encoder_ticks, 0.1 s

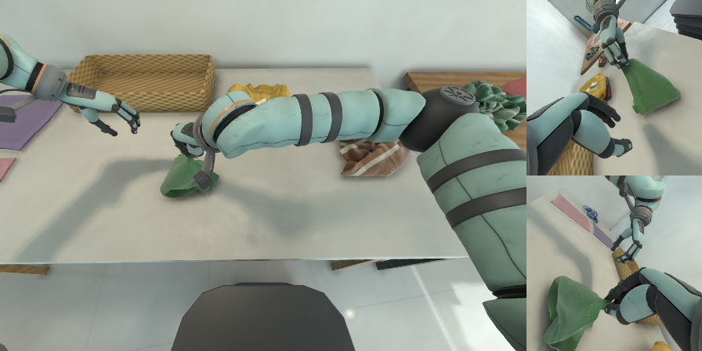R joints 97 28 -71 108 65 -67 72, 458 159 129, 14 20 -97, 53 82 24, 0, tips 10 36 102, 18 46 105, 3 48 105. L joints 53 81 -24 95 142 -93 -22, 517 325 143, 1 0 -100, -27 96 0, 31, tips 13 -18 105, 18 -61 105, 3 -61 106. Torso joints 153. Base. Head 0 45. Camera 200 2 468, 51 0 -86, 0 -100 0
3149,2370,1239,3281,2790,1287,2865,0,10,36,102,18,46,105,3,48,105,2651,2968,1772,3133,3661,995,1797,31,13,-18,105,18,-61,105,3,-61,106,153,0,0,2048,2047,2556

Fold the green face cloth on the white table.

3185,2400,1260,3320,2809,1217,2960,0,16,62,88,16,27,95,4,38,100,2652,2970,1773,3134,3663,994,1799,30,13,-18,104,18,-61,105,3,-61,106,152,0,0,2048,2049,2556
